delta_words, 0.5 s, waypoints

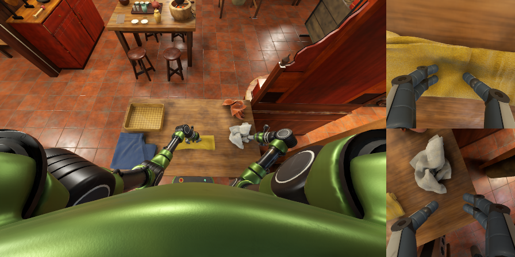R 411 811 271, 13 98 16, 94 -7 -34, 46, tips 0 -32 145, 12 31 146, -12 31 147. L -1 991 329, -2 100 0, 100 2 0, 46, tips 0 32 146, 12 -31 147, -12 -31 147. Base. Head 0 66. Camera 1813, 0 91 41, 100 0 0

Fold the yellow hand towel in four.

R right 0 close 1t500500500i500500500m500500500 L left 1 down 3 tipaway 0 close 15t500492500i500508500m500508500 B500500500 E501500
